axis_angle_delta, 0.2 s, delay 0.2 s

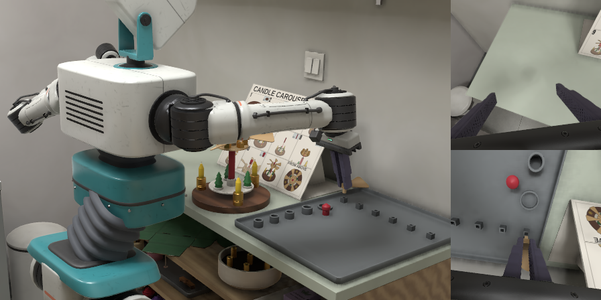R 635 -186 63, 31 -3 -95, 10 100 0, 12. L 371 474 159, 47 17 -87, 34 -94 0, 128. Base. Camera -683 -1168 618, 64 72 -28, 75 -66 2

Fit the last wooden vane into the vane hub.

right position: -1.1 1.0 7.4; rotation: -0.02 0.00 -1.00 4.5; gripper: 0.0
left position: 0.0 0.0 0.0
base: 0.0 0.0 0.0
